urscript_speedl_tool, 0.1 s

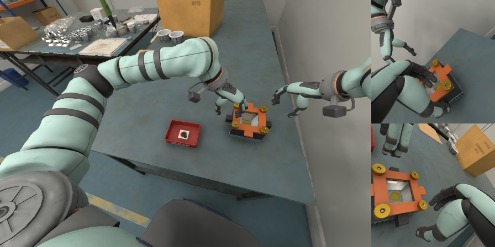R 275 329 259, 0 100 0, -37 0 93, 45, tips 12 11 104, 18 69 105, 3 68 105. L 105 330 255, 0 100 1, -98 0 21, 44, tips 13 -11 104, 18 -67 105, 3 -67 105. Base. Camera 465, -9 82 56, 99 11 0

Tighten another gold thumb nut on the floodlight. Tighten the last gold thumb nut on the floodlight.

speedl(in_tool([-0.006, -0.202, -0.076, 0.01, 0.00, -0.22]), a=5) # right
rq_move(112) # right
set_thumb([0.000, 0.000, 0.000]) # right
set_index([0.003, -0.010, 0.000]) # right
set_middle([0.000, 0.000, 0.000]) # right
speedl(in_tool([-0.047, 0.140, -0.077, 0.00, -0.01, -1.05]), a=5) # left
rq_move(114) # left
set_thumb([0.000, 0.000, 0.000]) # left
set_index([0.000, 0.000, 0.000]) # left
set_middle([0.000, 0.000, 0.000]) # left
set_base([0.000, 0.000, 0.00])
